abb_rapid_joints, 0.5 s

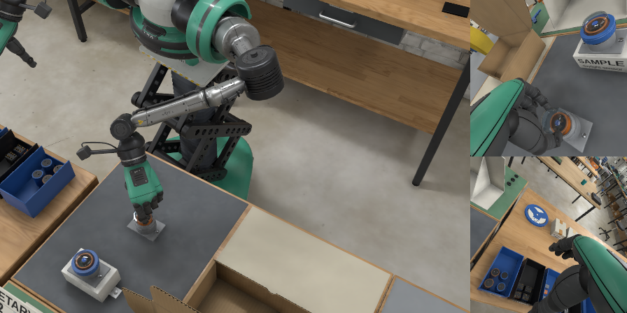R joints 117 11 -67 73 -113 102 -124, 560 15 1218, 0 0 -100, 100 0 0, 96, tips 15 -12 123, 21 106 124, 4 106 125, -13 107 122, -28 104 102. L joints -45 123 47 107 68 -84 108, 533 355 954, 0 1 -100, -49 -87 -1, 23, tips 15 -20 124, 16 -71 126, 7 -44 63, -10 -42 56, -22 -41 51. Torso joints 224. Base. Camera 913 952 2017, -48 -39 -78, -63 78 0
T_ROB_R: MoveAbsJ [117.3,11.3,-67.3,72.9,-113.1,101.9,-124.4], vmax, fine, tool0;
T_ROB_R: g_MoveTo 96.0;
T_ROB_R: Set_thumb [15.0,-12.0,123.1];
T_ROB_R: Set_index [21.1,105.6,124.2];
T_ROB_R: Set_middle [3.9,106.3,125.3];
T_ROB_R: Set_ring [-12.5,106.7,121.6];
T_ROB_R: Set_little [-28.1,104.4,102.2];
T_ROB_L: MoveAbsJ [-45.4,122.9,47.4,106.8,68.4,-84.5,108.1], vmax, fine, tool0;
T_ROB_L: g_MoveTo 23.4;
T_ROB_L: Set_thumb [15.0,-19.5,124.4];
T_ROB_L: Set_index [15.7,-71.5,125.6];
T_ROB_L: Set_middle [6.7,-44.4,62.6];
T_ROB_L: Set_ring [-9.8,-42.2,56.3];
T_ROB_L: Set_little [-21.8,-41.4,50.8];
Set_torso [223.6];
Set_base [0.0,0.0,0.0];

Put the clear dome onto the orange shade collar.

T_ROB_L: MoveAbsJ [-46.4,123.8,47.0,106.0,68.5,-84.1,108.1], vmax, fine, tool0;
T_ROB_L: g_MoveTo 7.9;
T_ROB_L: Set_thumb [15.9,-30.8,122.4];
T_ROB_L: Set_index [16.5,-60.4,123.3];
T_ROB_L: Set_middle [6.7,-43.9,63.2];
T_ROB_L: Set_ring [-9.9,-42.0,56.3];
T_ROB_L: Set_little [-21.1,-40.6,51.5];
Set_base [0.0,0.1,0.0];
